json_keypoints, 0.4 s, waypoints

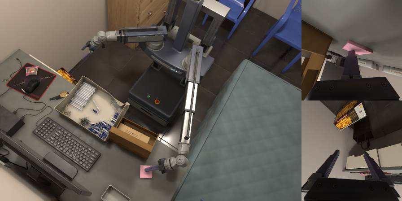R 436 -586 734, 44 -47 -77, 73 68 0, 80. L 911 311 776, 53 -61 -59, 52 78 -34, 0. Camera 1231 308 2252, -45 -14 -88, -53 84 13
{"right": {"points": [383.1, -529.4, 826.1, 399.3, -619.7, 734.0, 472.4, -551.5, 734.2]}, "left": {"points": [847.3, 384.2, 847.1, 915.7, 319.0, 772.5, 905.3, 303.3, 779.3]}}

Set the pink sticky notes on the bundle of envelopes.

{"right": {"points": [383.8, -528.9, 826.4, 399.8, -619.3, 734.3, 473.0, -551.1, 734.4]}, "left": {"points": [841.7, 398.1, 859.4, 924.7, 335.7, 793.8, 892.0, 298.2, 808.8]}}
